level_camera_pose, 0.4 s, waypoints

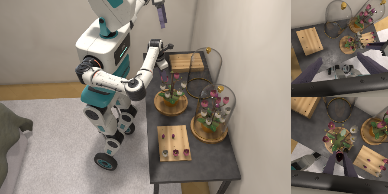R 92 1058 1077, 19 98 8, 40 -1 -92, 24. L 103 891 1386, 21 91 -37, -16 -34 -93, 128. Base. Camera 1336, -1 75 66, 100 1 0
R523764519519598508540499408024 L526723597521591463484466407128 B500500500

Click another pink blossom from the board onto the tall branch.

R523766531518598511550500414020 L526723597521590463484466407128
